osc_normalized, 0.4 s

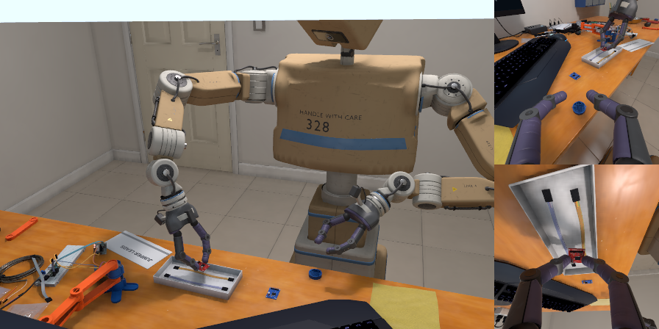R 516 -266 51, 10 39 -92, -97 25 0, 16, tips 0 -17 146, 0 16 146. L 409 20 86, 64 -64 -42, -71 -71 0, 30, tips 0 23 146, 0 -23 147. Camera 1277 153 672, -86 -32 -40, -34 94 -4

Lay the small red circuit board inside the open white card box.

[0.023, -0.027, -0.010, 0.005, 0.006, 0.071, 0.97, 0.000, -0.012, 0.009, 0.000, 0.025, 0.009, 0.000, 0.000, 0.000, 0.000, 0.000, 0.000, 0.52, 0.000, 0.000, 0.000, 0.000, 0.000, 0.000]
